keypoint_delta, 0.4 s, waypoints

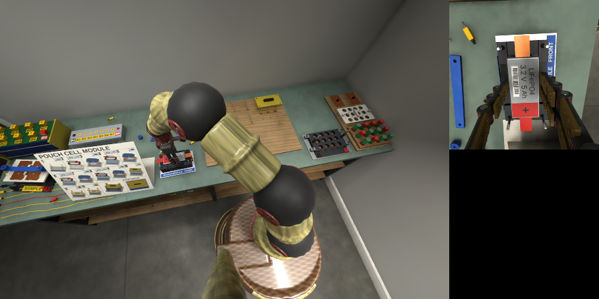R -263 847 385, 0 100 -1, 21 -1 -98, 54. Camera 942, 0 89 45, 100 0 0

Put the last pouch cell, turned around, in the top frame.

R500508499501501496499501505
